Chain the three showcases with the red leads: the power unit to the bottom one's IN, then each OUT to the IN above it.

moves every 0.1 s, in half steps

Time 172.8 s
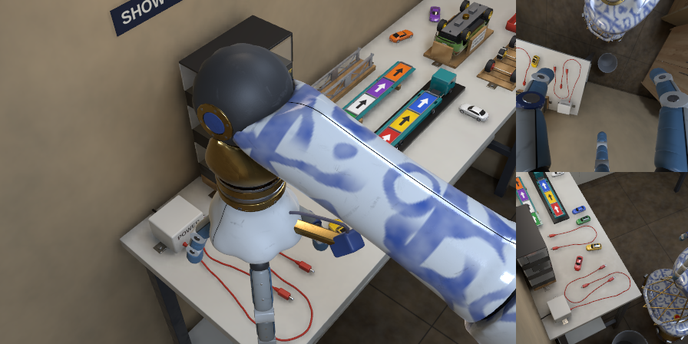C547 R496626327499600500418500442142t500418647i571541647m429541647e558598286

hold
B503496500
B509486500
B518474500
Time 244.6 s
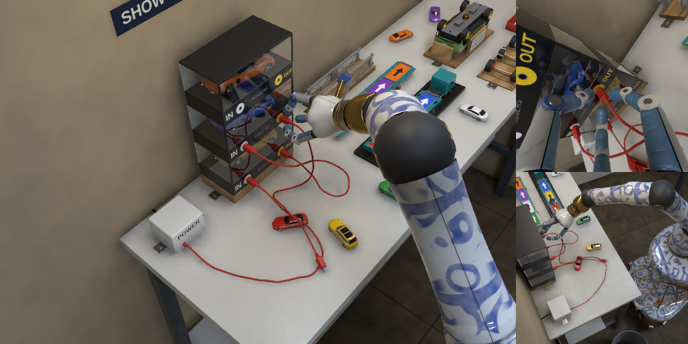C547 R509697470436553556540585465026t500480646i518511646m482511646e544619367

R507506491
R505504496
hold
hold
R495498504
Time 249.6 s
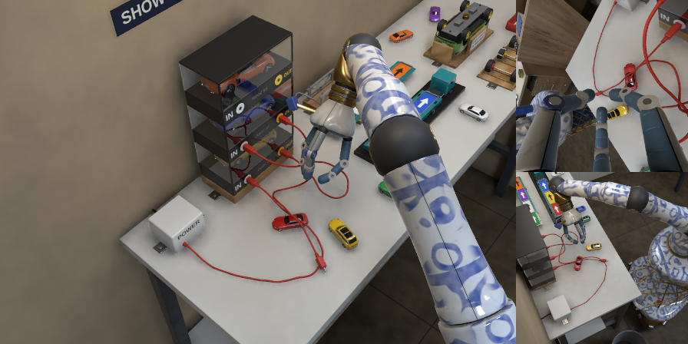C547 R518701432465575444539566564025t500480646i518510646m482510647e546639387

R502514457508442497500
R502514457509442497500
R501516455509442497500
R501516453510442499500
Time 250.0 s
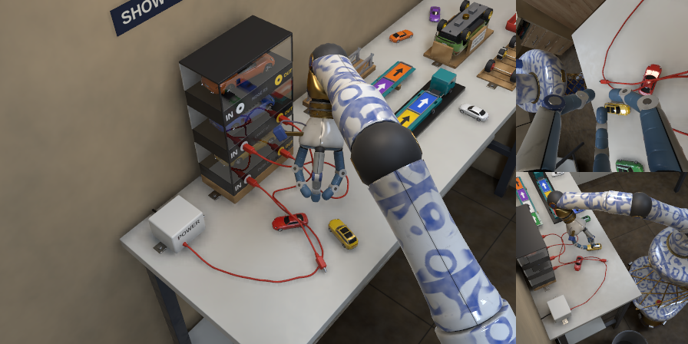C547 R519705422493580440507560579025t500480646i518510646m482510647e539637381

R499514456510442499500
R499520456510444499500
R498544463508454499500
R495566472506464498500
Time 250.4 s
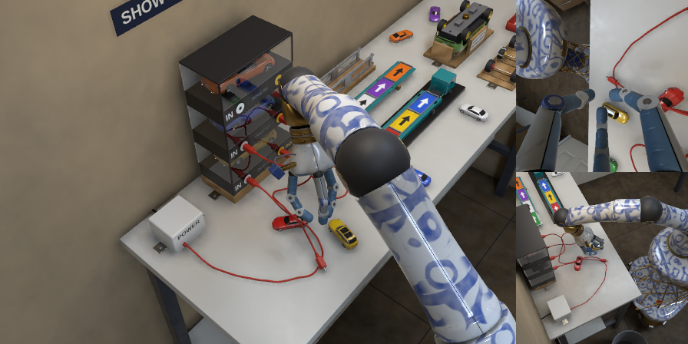C547 R520711413516584448474554580025t500480646i518510646m482510647e533631372

R492564484504478499500
R493548492502488499500
R497524497
hold
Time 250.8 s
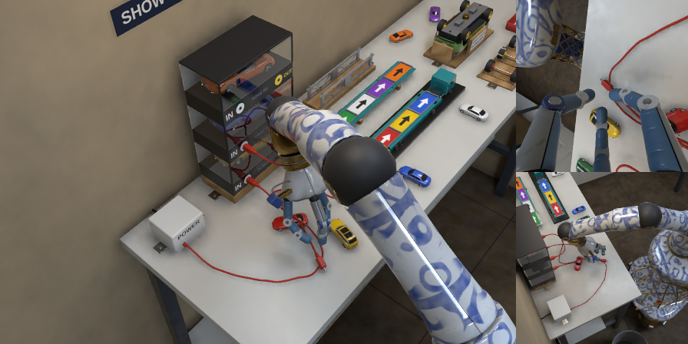C547 R519722411523584451465554577025t500480646i518510646m482510647e529634372

hold
hold
R500500500
R502510493501500502500
R504528482
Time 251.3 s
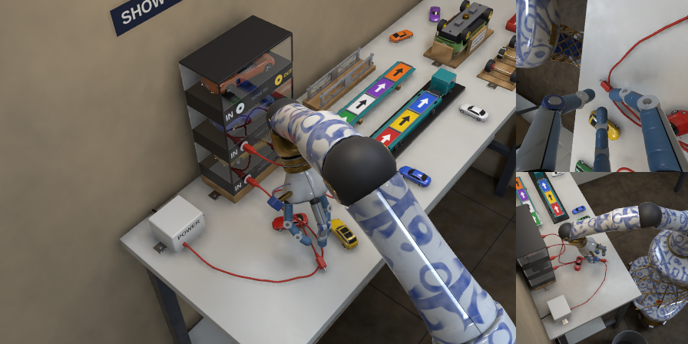C547 R519724409522585452465553577025t500480646i518510646m482510647e529633371

R505534479501502502500
R503528484
R502522489
R501520491
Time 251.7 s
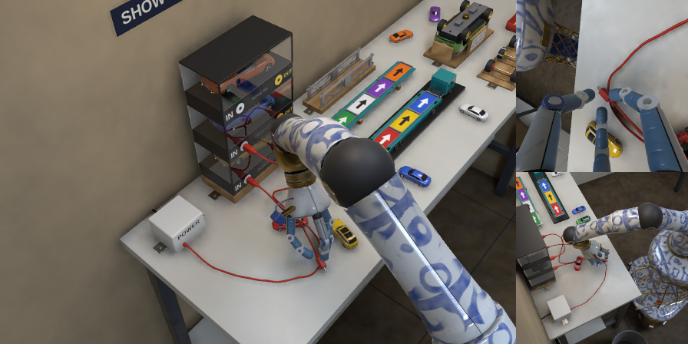C547 R520730406521585452466553578025t500480646i518510646m482510647e529633371

R502518493
R502518495
R502514495t500505500i496498500m505497500
R501508497
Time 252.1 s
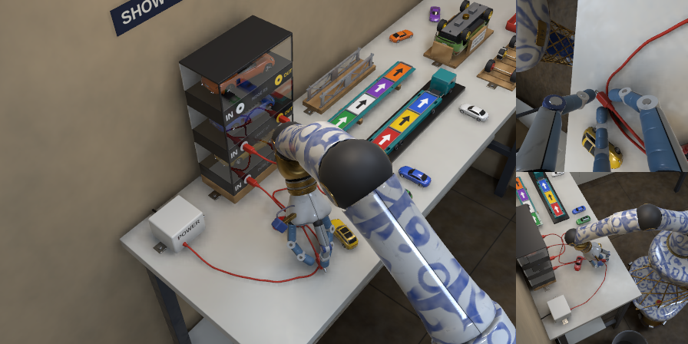C547 R520733405521585451466553578021t500482647i516509646m484509647e528634371

R500504500t500505500
Rt500505500i496498500m505497499
Ri496498500
Rt500501500i499499500m502499499
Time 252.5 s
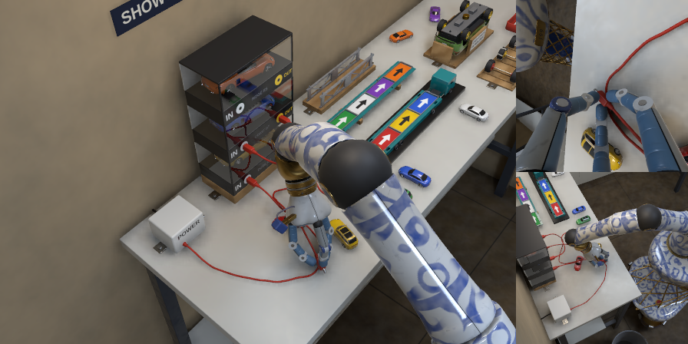C547 R520734405521585452465553578012t500488647i514508647m487506647e528634371

R500498500t500503497i494497496m507497496
R500494500t500508495i487493492m514493492
R500488500t500513493i481490488m520490488
R502486499t500512493i480490487m521491487
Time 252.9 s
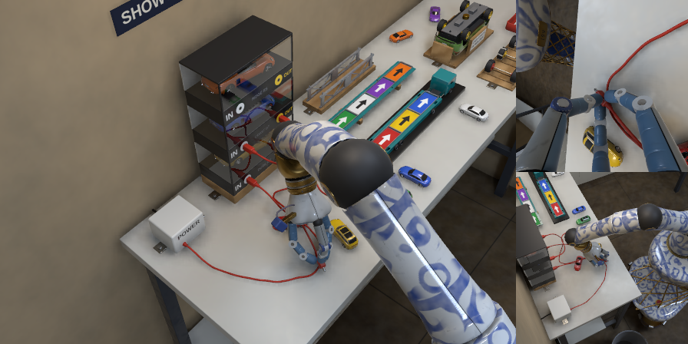C547 R520732405521585452465553578006t500493643i513505645m489503645e528634371

R502482499t500509495
R500476500i480491487
R500472500
R500474500i479492487m520493487
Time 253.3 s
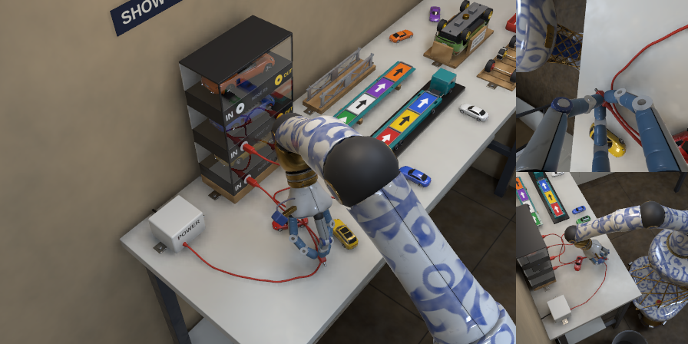C547 R520727405521585452466553578005t500493643i513505645m489503645e529631369

R500480500
Rt500507496
Rm521493487
Rm521494487
hold
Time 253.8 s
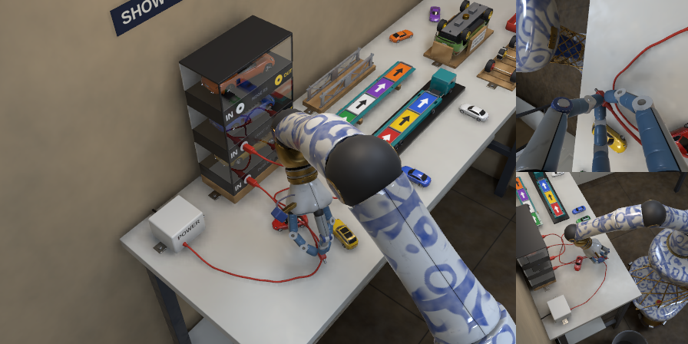C547 R520725405521585452466553578005t500493643i513505645m489503645e530630369

R502486499500508500500
R504462499498524501500
R508436497496540499500i479493487
R509418497494552500500
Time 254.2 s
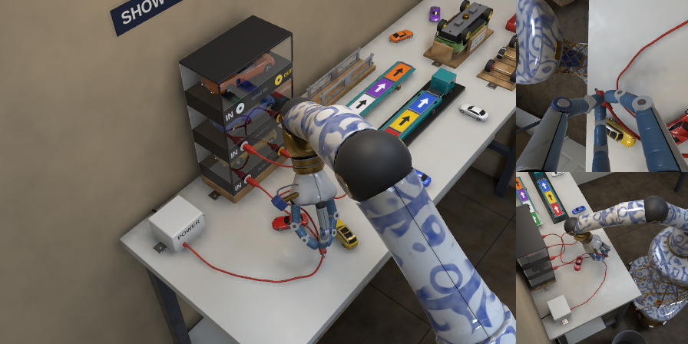C547 R521717405512584448479554582005t500493643i513505645m489503645e533626368

R510412499494558500500i478493487
R508418504492560501500m522495487
R504428511492562501500
R500438519492562501500t500506497
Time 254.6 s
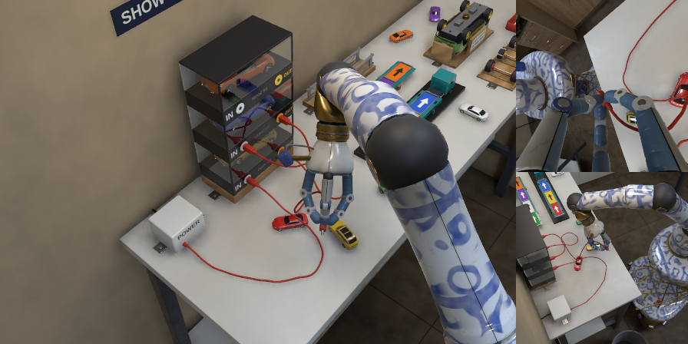C547 R522699406487582444517558580005t500493643i512505645m489503645e542619365

R497446522492560503500
R498450524493560505500
R498448524493560505500e521478482
R498448524495560504500e521476474
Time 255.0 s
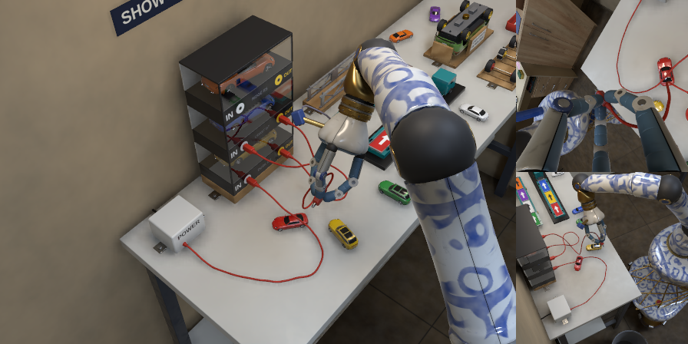C547 R520687411460578452549562561005t500493643i512505645m489503645e548614363

R495450523496560506500e526472466
R495450521496562508500i477493486m523495486e528470459
R493454523496562506500
R486462528498560505500
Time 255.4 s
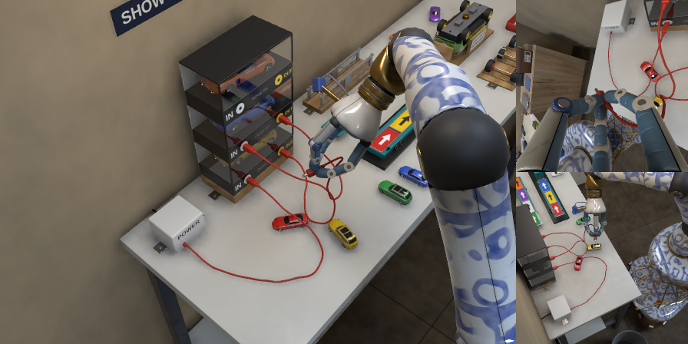C547 R518676417439575474568567530005t500493643i512506645m490503645e554608354

R479472531498560507500t500505497
R472482535498560507500
R466490537500560506500
R463494540502562506500
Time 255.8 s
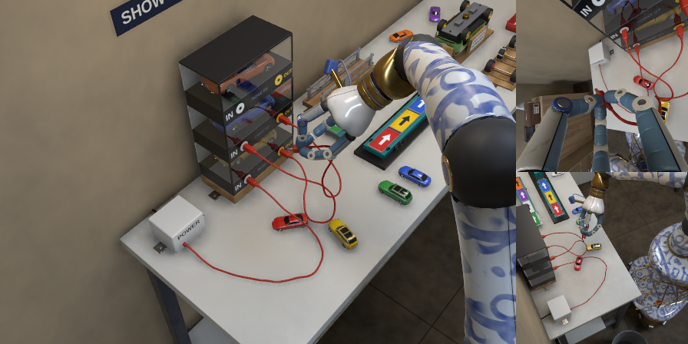C547 R512671426430571504571571496005t500493643i512506645m490503645e558604345

R464492538502562506500t500505498m523496486
R464492538504560505500
R462496537504554505500
R460500537503542503500i477494486
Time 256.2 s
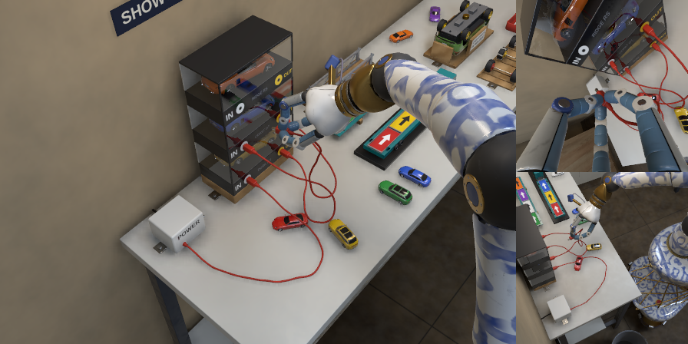C547 R504669435435567536558574467005t500493643i512506645m490504645e560601337

R460504537503528501500
R459508535502516499500
R461510535502508499500t500504498
R464510531502504499500
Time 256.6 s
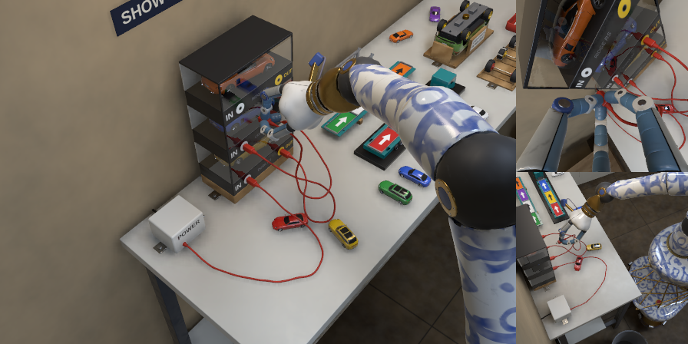C547 R495671443440566545552575459005t500494643i512506645m489504645e553603340

R474508522503504501500
hold
hold
R500500500t500503498
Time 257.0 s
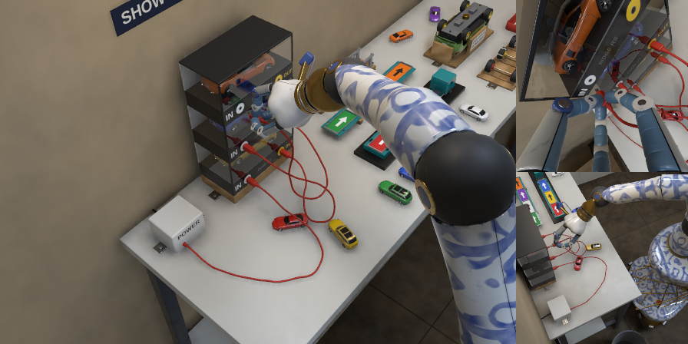C547 R492672446441566547551575459005t500494643i512506645m489504645e550605342

Rm524496486
R498498505499500498500e487504500
R491498511501500496500
R484500514
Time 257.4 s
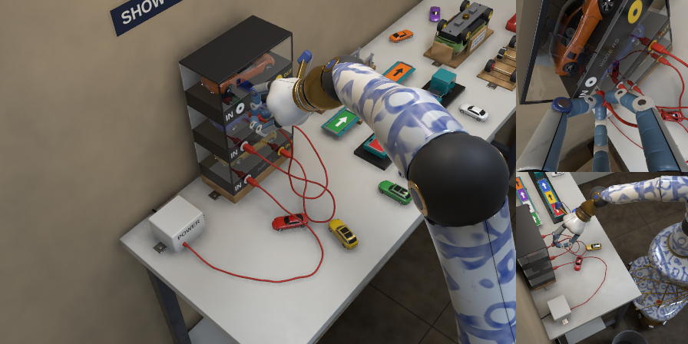C547 R491672447442567547552575459005t500493643i512506645m490504645e547606342

R488498515t500503499
R493498511m524497486
R492500507500498500500
R491500505
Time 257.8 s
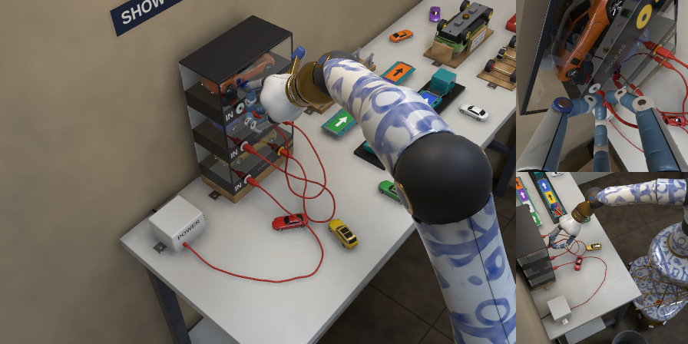C547 R488672450442567546553574459005t500493643i512506645m490504645e545607345

R490500508
R488502508i477494486
R487504511t500502499
R487504511
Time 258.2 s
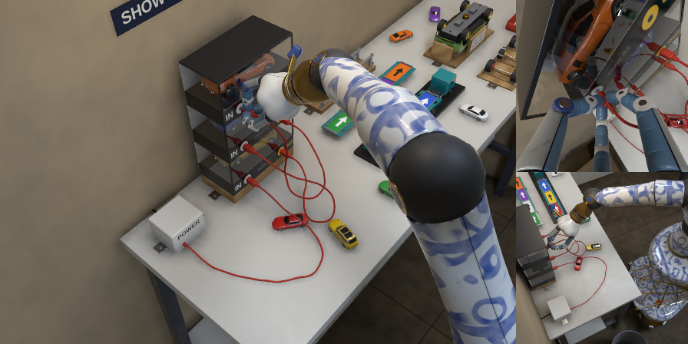C547 R487672451442567546553574459005t500495642i513508645m490506645e544608346

R488504508m524495485
Rt500499501
hold
hold
R495502504i487496494m512496494
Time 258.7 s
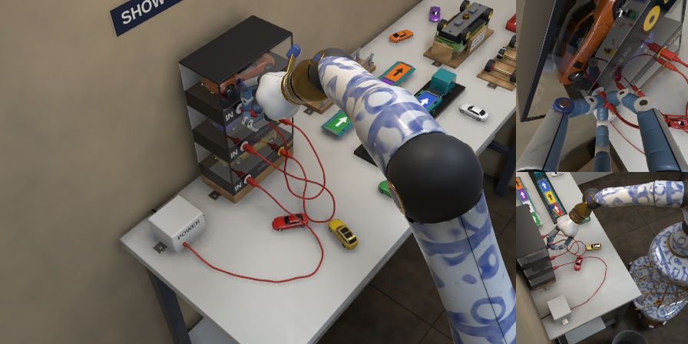C547 R487672451442567546553574459006t500495642i513509645m490507645e543609346

R498498505t500500499i499500500m500500501
R499498503t500499499i501500500m499501500
Rt500498500i501500500m499501500
R506502494507504508500t500497500i501500499m499501499
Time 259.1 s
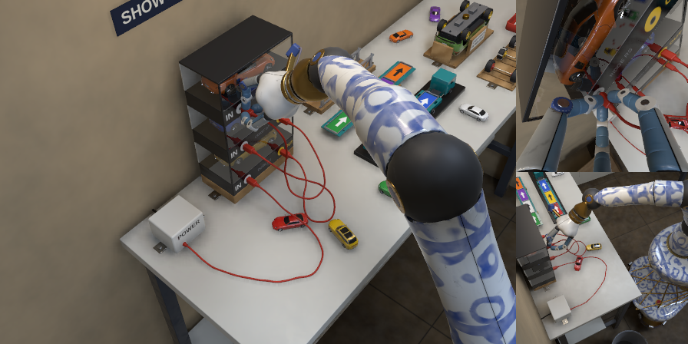C547 R487672451441566547552575460010t500494642i515510646m488508646e544608346

R514502485512506515500t500497501i502501500m499501500
R521500480513506519500t500497500i502502499m498502499
R517502481512506517500i502502500m499501500
R511502490508504510500t500494502i501500500m498501500
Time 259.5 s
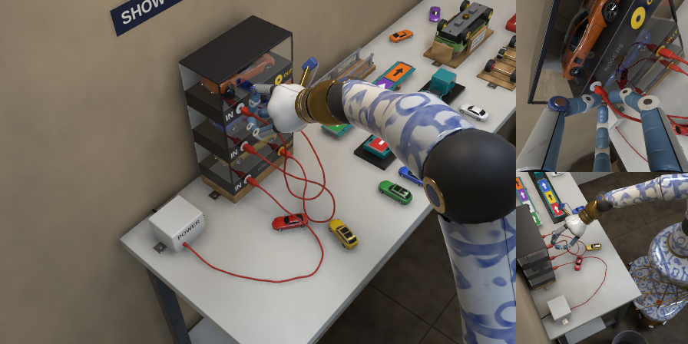C547 R491672447436554555540584465015t500490642i517511645m486509645e552604342

Rt500492503i500499501m498500501
R500500500t500492503m497500501
Rt500494502i500499501
Rt500497502m498501501
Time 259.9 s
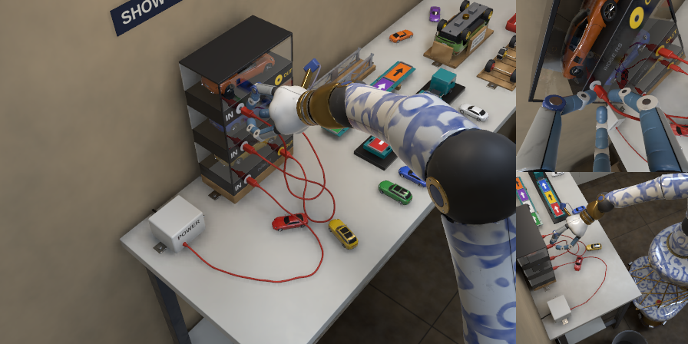C547 R491672447436553556540585465022t500482645i517510646m484509646e553604342

R498500505t500498501
R497502510502502499500t500501501i498499500m501499501
Rt500504500i496498500m504498500
R500500500500500500500t500505500
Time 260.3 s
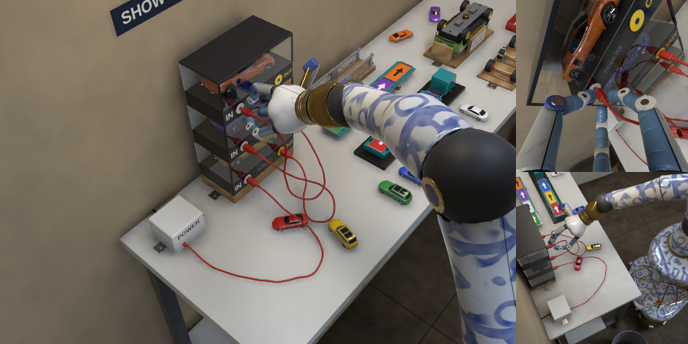C547 R490672449437553557540585465018t500483647i515509647m485509647e552604342

Rt500505500i496497500m505497500
Rt500505500i496497500m504498500
Rt500505500i496497500m504498500
Rt500505500i495498500m505497500
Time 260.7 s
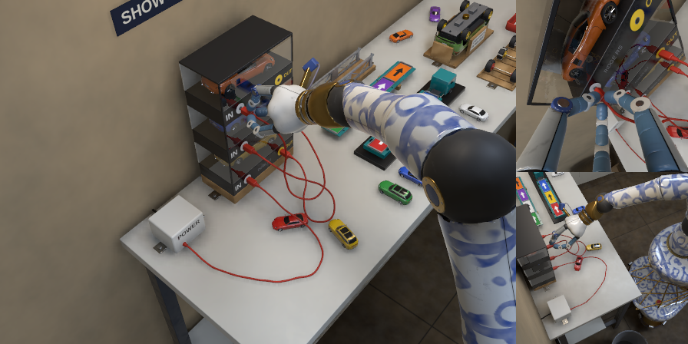C547 R490672448437553556540585465008t500489647i511506647m489506647e552604342

Rt500505500i495498500m505497500
Rt500505500i495498500m501500500
Rt500503500i498499499m502499499
Rt500504497i492496495m509495495
R496498501
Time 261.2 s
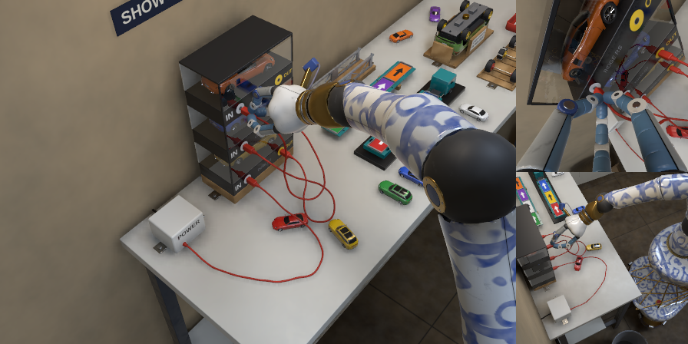C547 R491672448437553556540585465002t500494646i509505647m490505647e552604342

R494496502t500504497i491495495m511494495
R491494505
R488496508
R484498510t500503499
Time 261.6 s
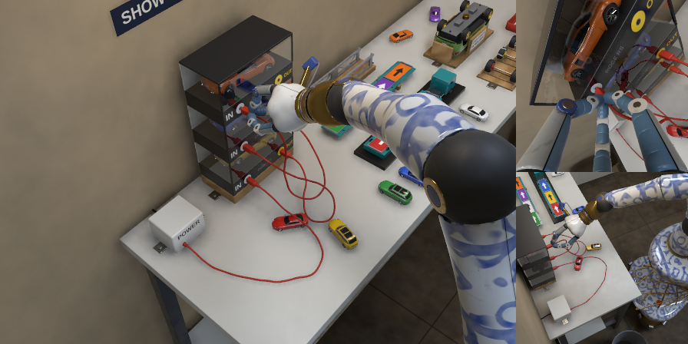C547 R490671449437553556540585465001t500496645i509506647m492507648e552604342

R481498511
R477498514
R476500515
hold
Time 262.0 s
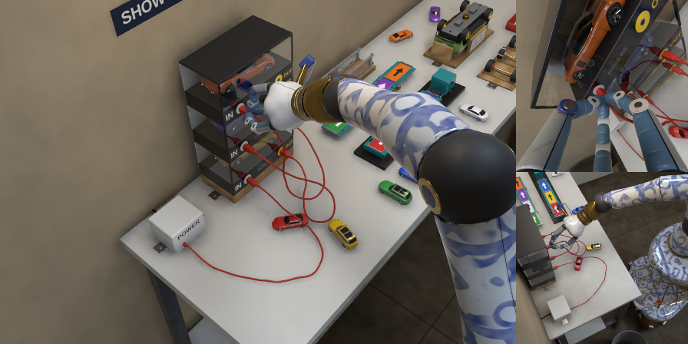C547 R489671449437554556540584465002t500497644i509508647m491509648e550605343

R483500512
hold
hold
R489502506m510491494
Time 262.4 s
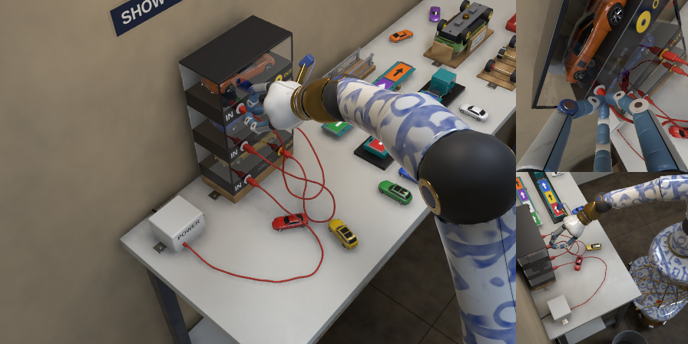C547 R489670449437554556541584465002t500497644i509508647m491509648e550605343

R496502499t500496500i495494496m506493495
R497500499t500488502i502500499m498499498
R497500499t500484502i508504499m492503499
R499498498t500486502i509504500m490505500
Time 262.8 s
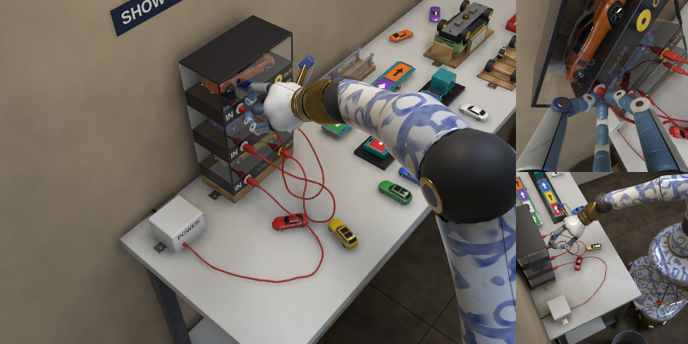C547 R489671449437553556540585465010t500487646i511507646m490507646e551604342

R504496494i509504500
R514484487i504502500m496502500
R523468479i501501500
R534454471i499500500
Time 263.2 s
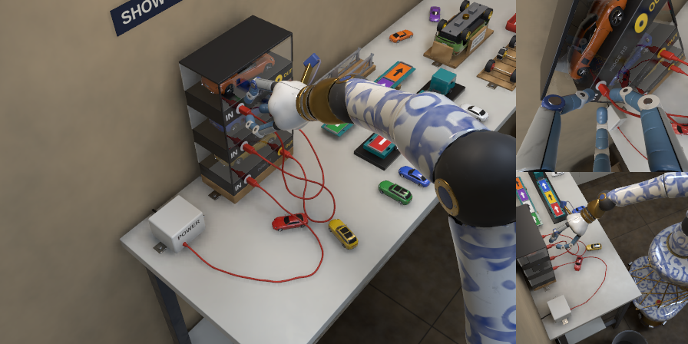C547 R491667446437553556540585465026t500479647i519510646m482510647e555603339

R544448462
R549450453
R554456449
R553462452
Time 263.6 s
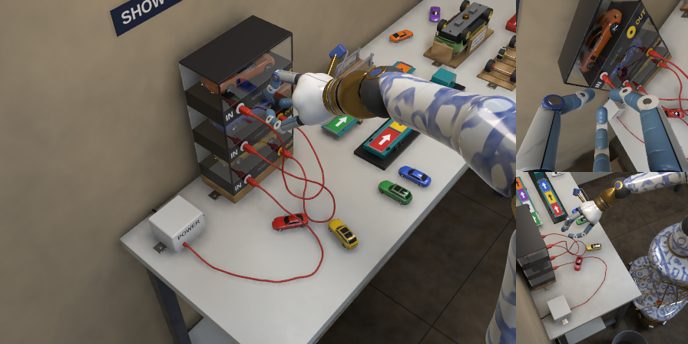C547 R503656437437552557539585466025t500479647i518510646m482510646e572598329

R548466456
R537474466
R526482476
R513492489
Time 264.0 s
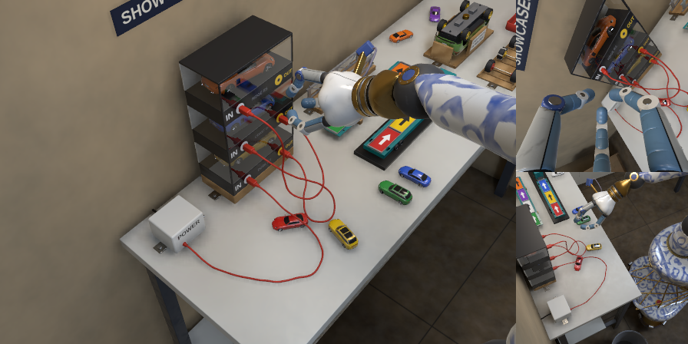C547 R511650429437552557539585466025t500479647i518510646m482510646e584598321

hold
hold
hold
hold
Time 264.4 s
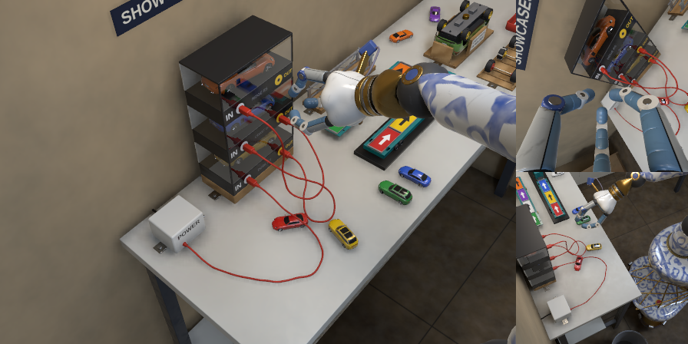C547 R512650428437553557540585465025t500479647i518510646m482510646e584598320

hold
hold
hold
hold
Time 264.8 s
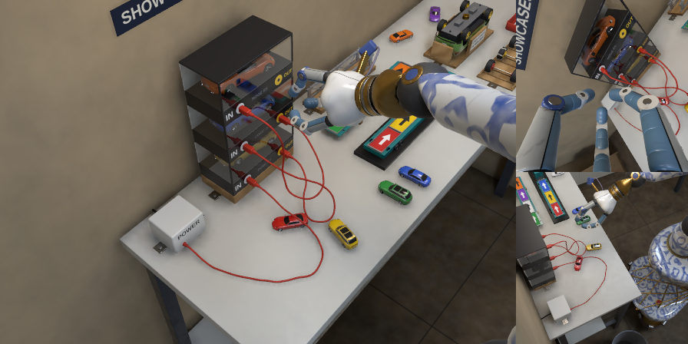C547 R512650428437553557540585465025t500479647i518510646m482510646e584598320

hold
hold
hold
hold
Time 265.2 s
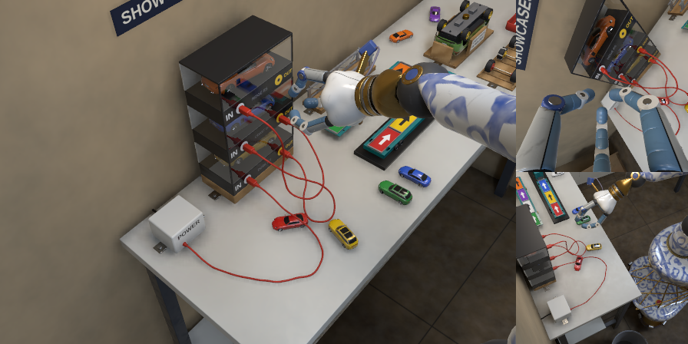C547 R512650428437553557540585465025t500479647i518510646m482510646e584598320

done
